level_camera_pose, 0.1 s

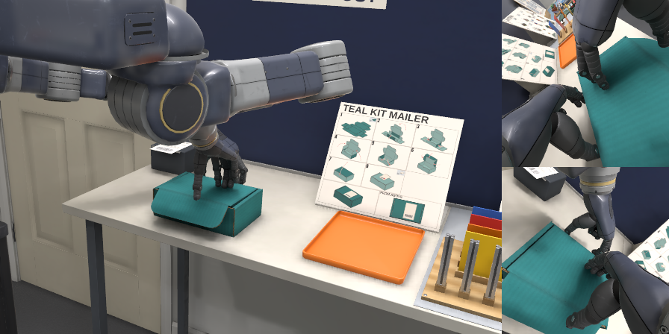R -74 455 1127, -2 100 -5, 45 5 89, 89, tips 15 -6 124, 21 99 125, 4 97 125, -12 99 122, -27 96 107. L -57 485 1248, -1 100 2, -93 -1 37, 80, tips 15 1 124, 24 -94 125, 6 -94 125, -10 -40 66, -22 -39 60. Base. Camera 1344, 2 33 94, 100 -5 0
R481614532498600495545505589089t500500500i500500500m500500500r500500500l500500500 L486621562499600502407499537080t500500500i500500500m500500500r500500500l500500500 B500500500

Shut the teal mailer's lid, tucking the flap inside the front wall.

R481616531496600492544508589094t500498500i500502500m500507502r500502500l499505498 L486621562499600501407499537080m500501500l500499500
